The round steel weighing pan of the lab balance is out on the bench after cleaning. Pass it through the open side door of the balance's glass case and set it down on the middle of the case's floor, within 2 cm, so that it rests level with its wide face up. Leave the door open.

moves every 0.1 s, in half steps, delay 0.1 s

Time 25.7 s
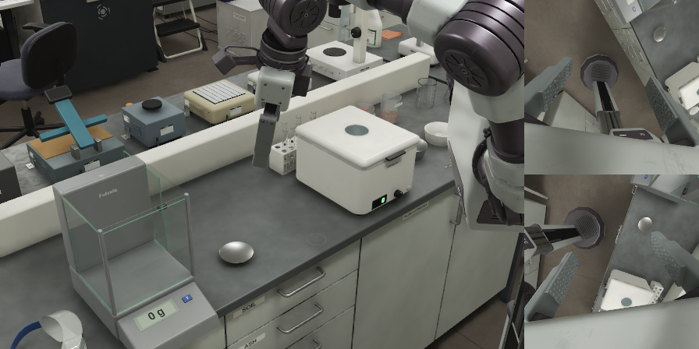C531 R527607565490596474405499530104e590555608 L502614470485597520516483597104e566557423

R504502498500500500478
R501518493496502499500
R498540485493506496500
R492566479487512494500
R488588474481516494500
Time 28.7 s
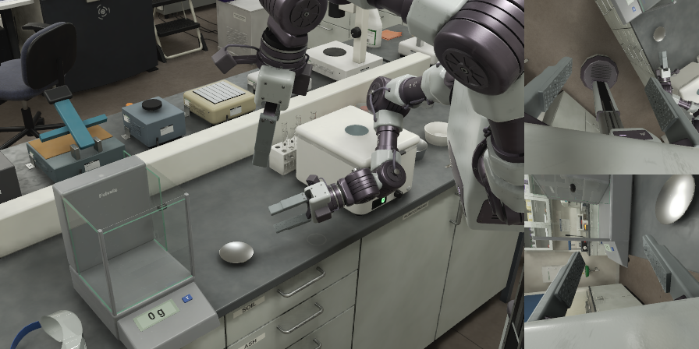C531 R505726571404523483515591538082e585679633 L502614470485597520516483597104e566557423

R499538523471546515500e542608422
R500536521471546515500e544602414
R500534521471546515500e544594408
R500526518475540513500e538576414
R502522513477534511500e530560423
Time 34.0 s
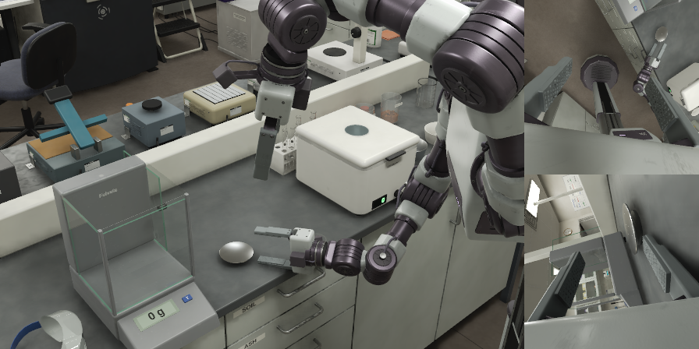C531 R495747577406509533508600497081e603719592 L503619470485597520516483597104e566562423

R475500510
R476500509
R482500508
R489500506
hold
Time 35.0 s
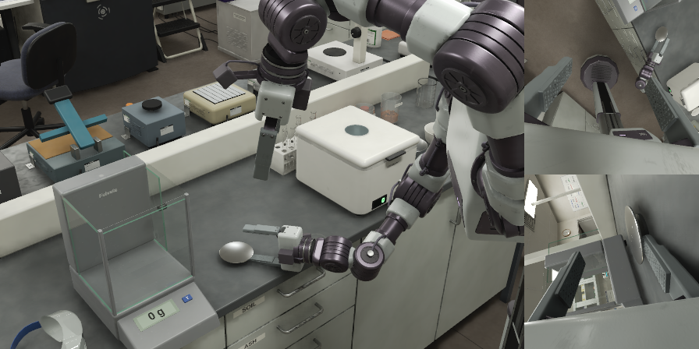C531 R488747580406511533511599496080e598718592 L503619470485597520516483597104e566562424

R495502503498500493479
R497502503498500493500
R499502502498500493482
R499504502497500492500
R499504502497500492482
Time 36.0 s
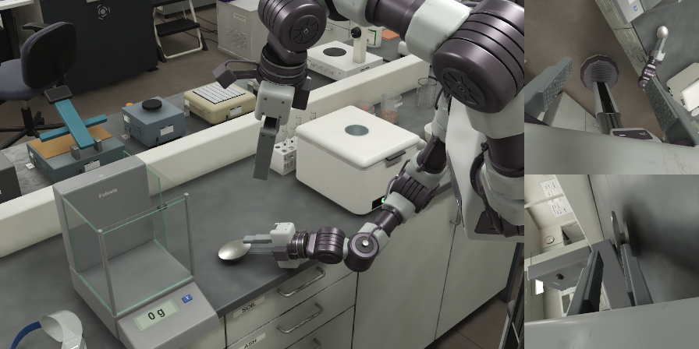C531 R486751581409526532524597492021e597717595 L502619470485597520516483597104e566562423

R503510500497500495500
R503506500498500496500
hold
hold
R503498500500500500486
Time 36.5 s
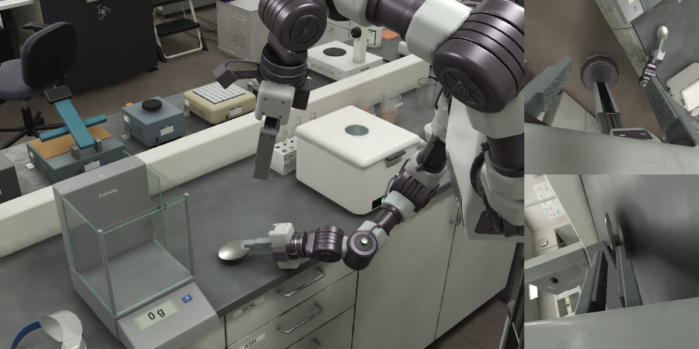C531 R486752580410529532528596491014e597717595 L502619470485597520516483597104e566562423

hold
hold
hold
hold
R502498501
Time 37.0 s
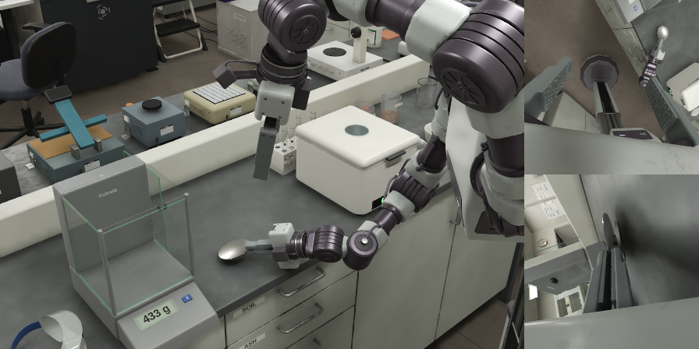C531 R486752580410529532528596491003e597717595 L502619470485597520516483597104e566562423

R502494501
R498478499498498499500
R497456495498494496500
R488430487498482496500
R477416477498470493500e481456579
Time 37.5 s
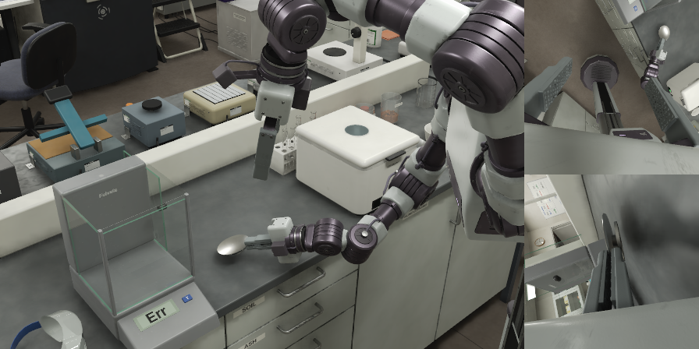C531 R486747580410532529530595491003e597716598 L502619470485597520516483597104e566562423

R470420474498464493500e473444591
R467430471500460494500
R470446471500460494500
R471450472500458494500
R473460473500458494500
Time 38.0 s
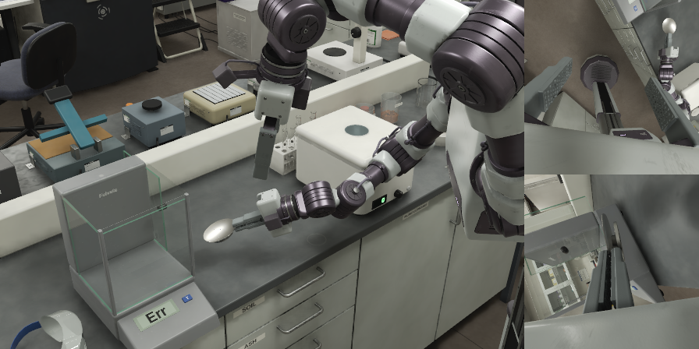C531 R477728572407537496537593502003e590700621 L502619471485597520516483597104e566562423

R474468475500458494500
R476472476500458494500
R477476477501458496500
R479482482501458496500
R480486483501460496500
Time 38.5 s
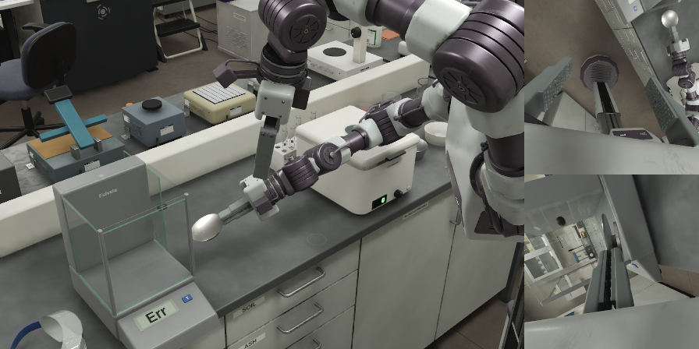C531 R470722566416541465537591517003e582686630 L502619471485597520516483597104e566562423

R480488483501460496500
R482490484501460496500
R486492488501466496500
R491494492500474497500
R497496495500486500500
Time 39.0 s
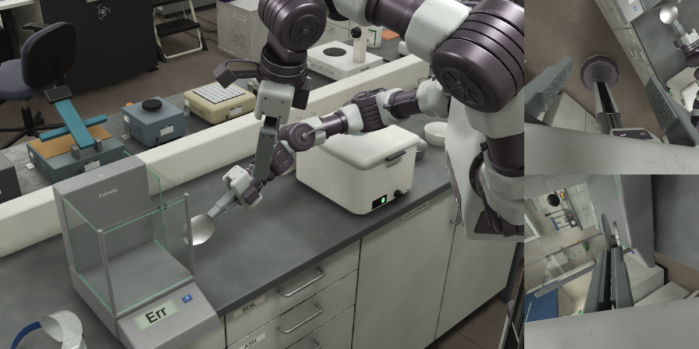C531 R466720563431544442534590528000e572679630 L502619471485597520516483597104e566562423

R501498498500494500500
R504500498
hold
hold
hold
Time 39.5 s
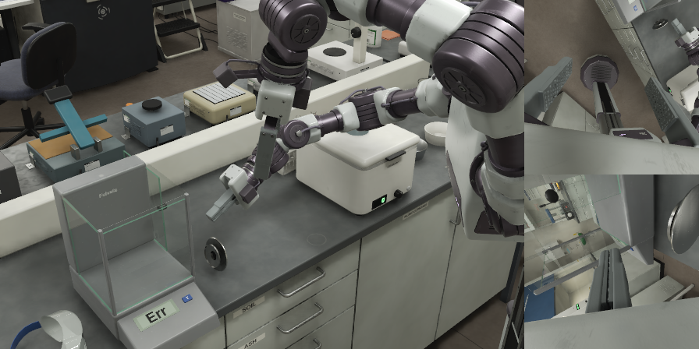C531 R465720563433544440533590529000e571678630 L503619471485597520516483597104e566562423

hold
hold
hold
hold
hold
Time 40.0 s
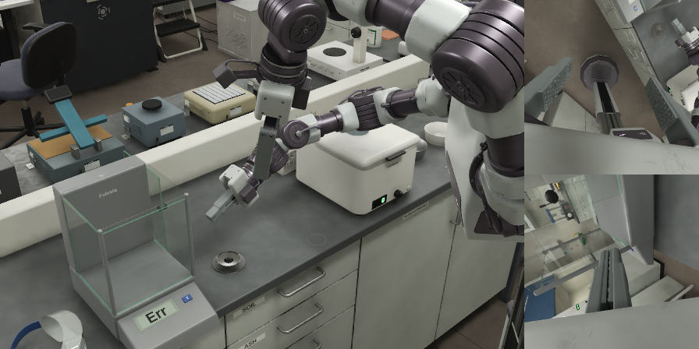C531 R465720563433544440533590529000e571678630 L502619471485597520516483597104e566562423

hold
R507506501509494505540
R512516505519488509540
R518528510532480512540
R521534513539474516540
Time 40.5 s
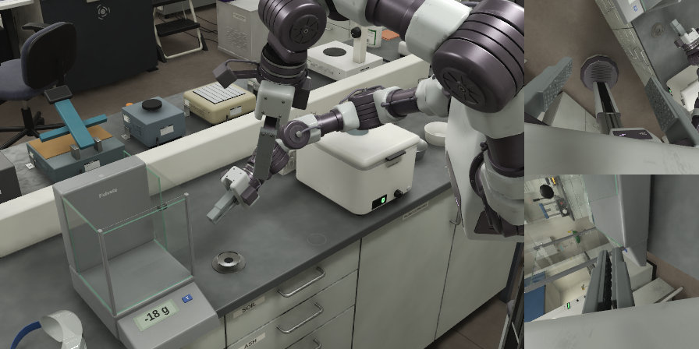C531 R467724564435548441526587542012e571677630 L502619471485597520516483597104e566562423

R523538513544472517540
R523538513544472517540
R521538513545472518540
R519536514545470518540
R518534513545472518538
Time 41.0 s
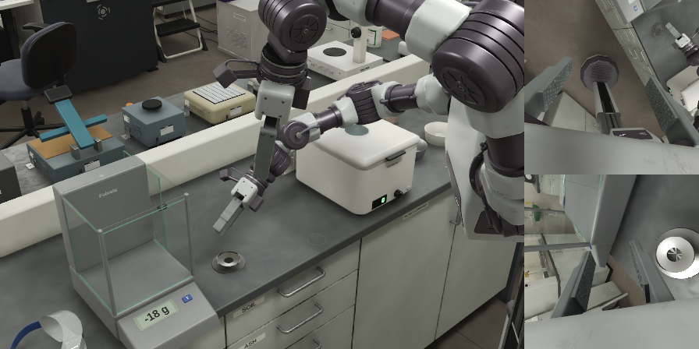C531 R472734568441560446498566575057e570674632 L502619471485597520516483597104e566562423

R518534513545472518500
R516536512545472518500
R514536512544472517500
R511534509544472517500
R509534511544472517500
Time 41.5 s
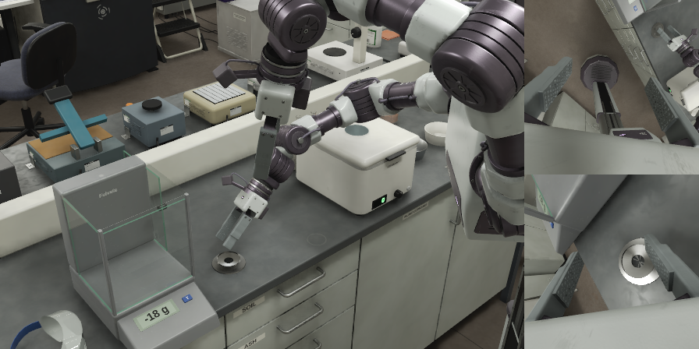C531 R475743571443570457470531590086e568672631 L503619471485597520516483597104e566562423

R508532507541474517500
R506526505533478513500
R504520501526484510500
R502514501517490507500
R503508500510494504500
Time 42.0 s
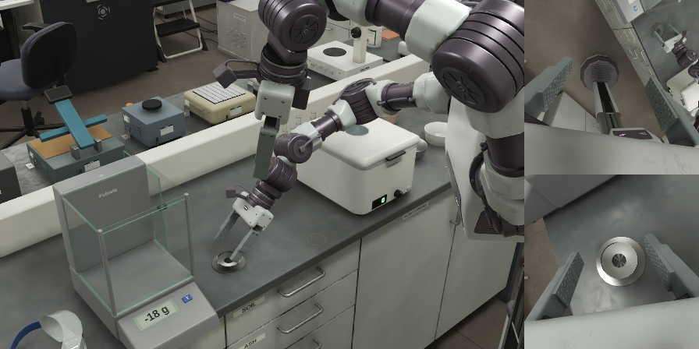C531 R476750573442574466452502588086e566673630 L502619471485597520516483597104e566562423

hold
hold
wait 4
R504496498
hold
hold
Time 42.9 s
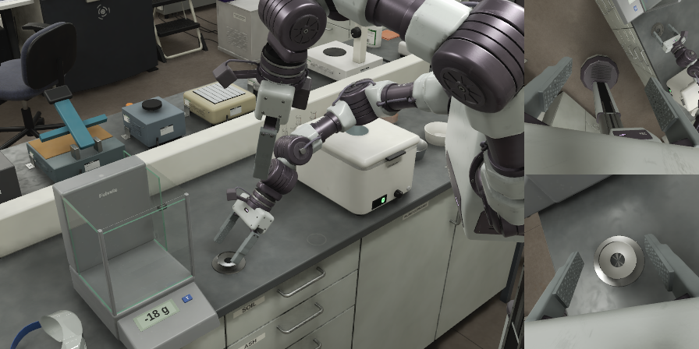C531 R476750573442574467451500587086e566673630 L502619471485597520516483597104e566562423

hold
R499510502502500501500
R497522503
R499530502
R497528500
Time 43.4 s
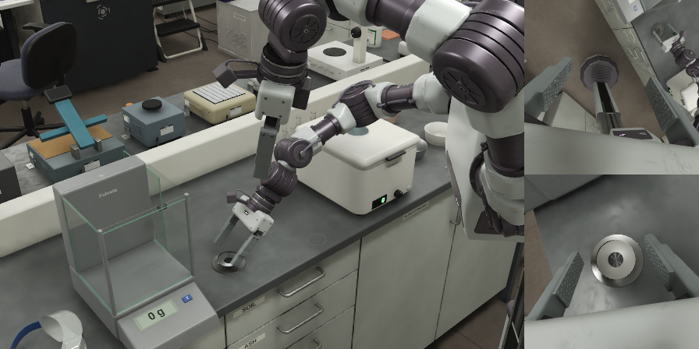C531 R475754573442574468451500587086e566674629 L502619471485597520516483597104e566562423

R500524500
R500516500
R503508500
hold
hold
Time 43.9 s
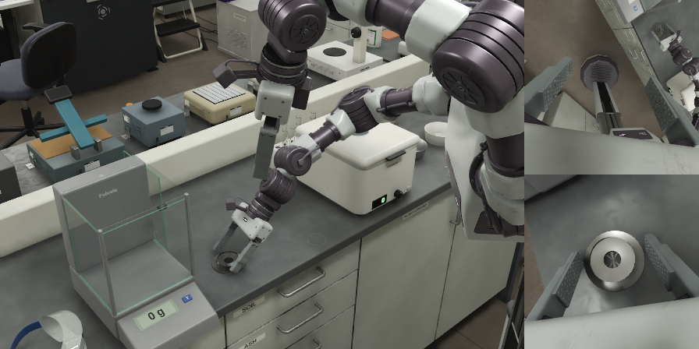C531 R475758573442574467451500587086e565677627 L502619471485597520516483597104e566562423

R503498500500500500460
R501498498500500500460
R501498498500500500460
R501498498502500501460
R503498500502500501460
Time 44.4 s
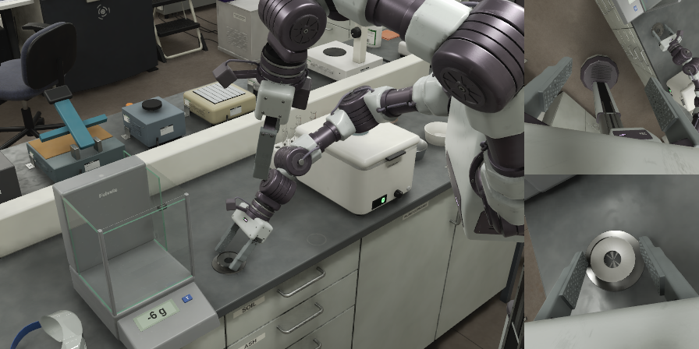C531 R475758573442574467451500587067e565677627 L502619471485597520516483597104e566562423

R503498500500500500460
R503498500500500500490
R501498498500500500490
R503496497500500500490
R507488492
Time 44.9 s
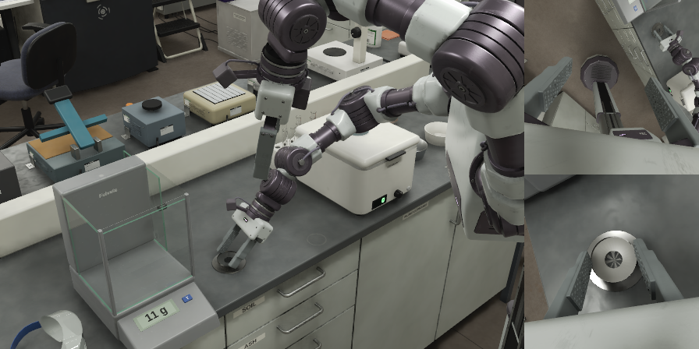C531 R475758573441574468451499587057e565677627 L502619471485597520516483597104e566562423

R512478484
R526474461
R539478441
R548488427
R545496428
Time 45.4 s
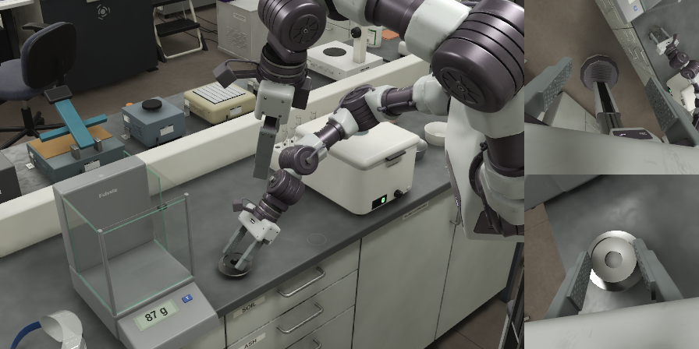C531 R481753565441574468451499587057e566676628 L502619471485597520516483597104e566562423

R540506437
R531510453
R525514466
R517514478
R509512487
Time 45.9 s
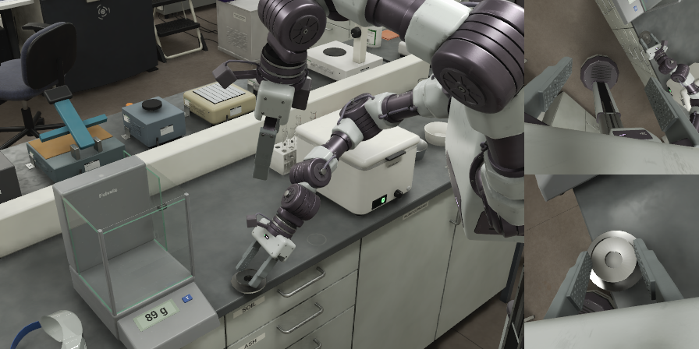C531 R489756552442574468451500587057e567682624 L502619470485597520516483597104e566562423

R505510494499500502521
R503506497
hold
hold
R503498500
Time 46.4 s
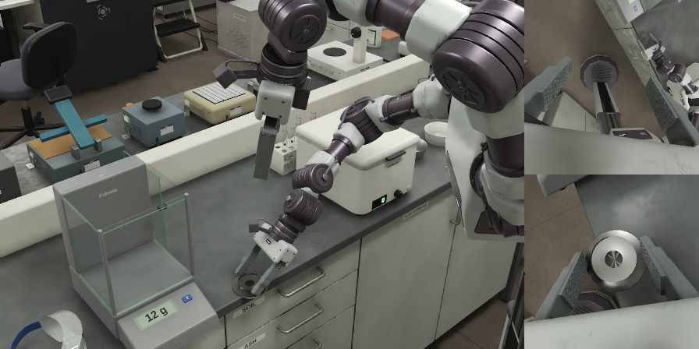C531 R489758551441574467451500587078e567683624 L502619470485597520516483597104e566562423

hold
R503496500
R506482500
R510464498
R522450493490506502500e508482521
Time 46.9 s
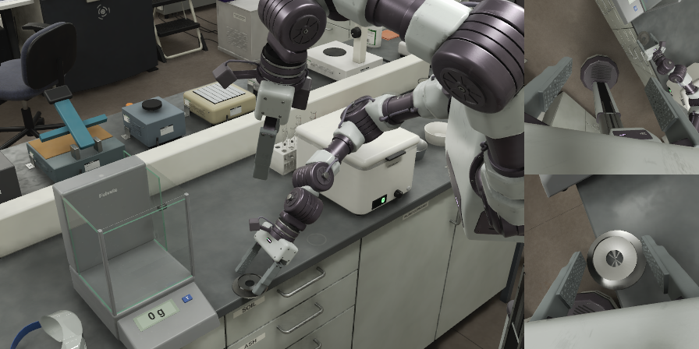C531 R490755551441574467451500587078e567682625 L502619470485597520516483597104e566562423

R537446488480514504500
R540458487473520506500
R533472489469524508500
R525486490466524508500
R522490490465524509500
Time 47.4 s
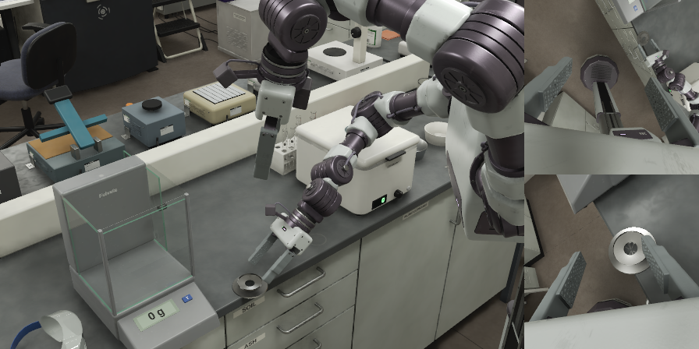C531 R498746548432563463466518592078e577684630 L503619471485597520516483597104e566562423

R519494493465524509500
R518494497468526509497
R517496496468526509500
R518496495466526508493
R517498496465524509500
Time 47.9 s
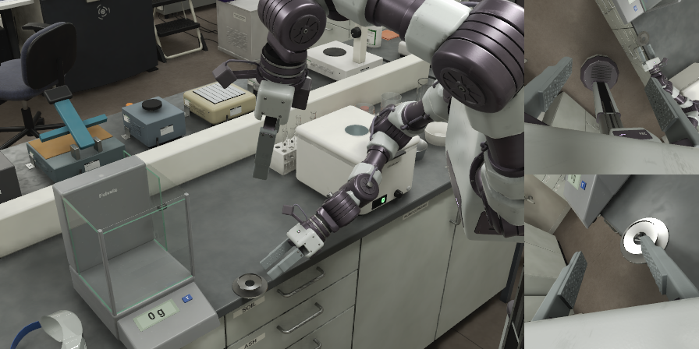C531 R502745547420547463483543589071e589693628 L502619471485597520516483597104e566562424

R515500498467524511495
R513502498468526509500
R513502498468526509495
R511502499468526509500
R513504501468524509494
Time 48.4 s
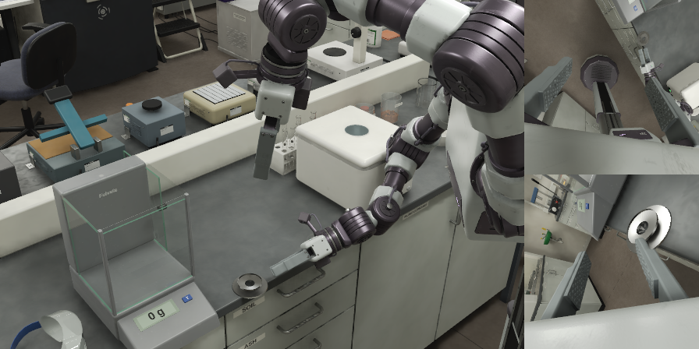C531 R505745547410531469497566575061e599704620 L502619470485597520516483597104e566562424

R511504499466524508500
R511506502466524508495
R511508502466526508500e522534448
R510508504468526509495
R509508502468524509500
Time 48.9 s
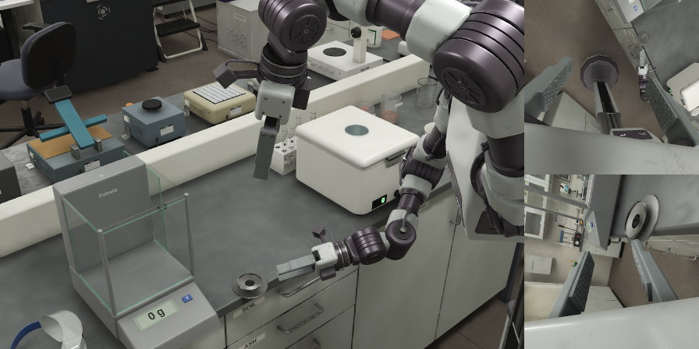C531 R507747547403518482506585552048e606712608 L502619470485597520516483597104e566562423

R509512502469524508494
R509512502468524506500
R509514505466526508494
R508516507466526508500
R506520505466526508495
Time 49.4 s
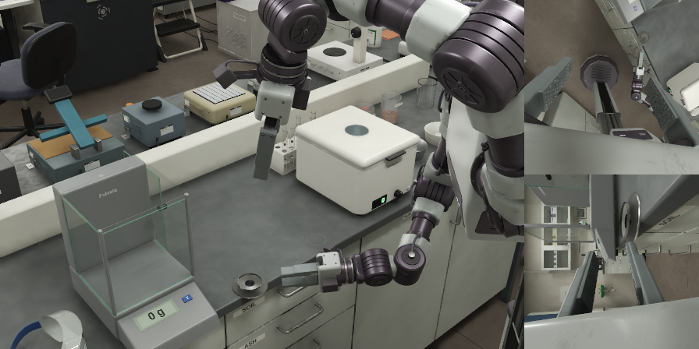C531 R509751548400508500508597524037e612719592 L502619470485597520516483597104e566562423

R503522505469524508500
R503528505469524508495
R495532509476518506500
R489538506483512504500
R490526505492506501500
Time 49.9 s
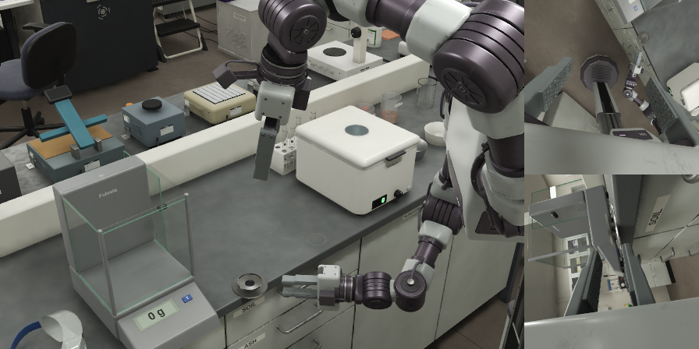C531 R508758550401504515504600501028e613723576 L502619470485597520516483597104e566562424

hold
hold
hold
hold
hold
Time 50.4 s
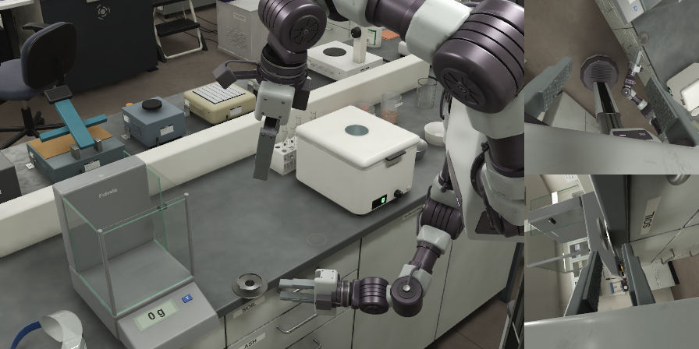C531 R507760550401505516505600499028e612723575 L503619470485597520516483597104e566562423

R502500501
R500500503
hold
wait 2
R489498504
R475498507
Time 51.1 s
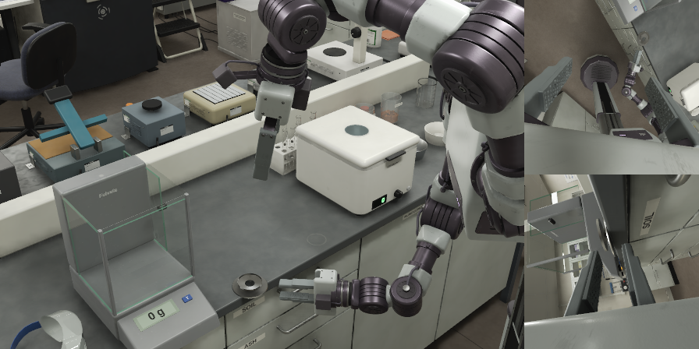C531 R507760550401505516505600499028e612723575 L502619470485597520516483597104e566562423

R466496508
R469496508500502500500
R476498506
R482498505500500500472
R492498503
